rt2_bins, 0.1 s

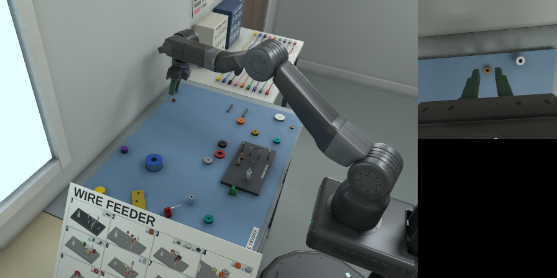R 813 -248 911, 21 0 -98, 1 -100 0, 26. Base. Camera 253 843 1688, 26 -72 -64, -92 -39 7

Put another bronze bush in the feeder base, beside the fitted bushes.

0 128 128 125 128 128 128 195 128 128 128
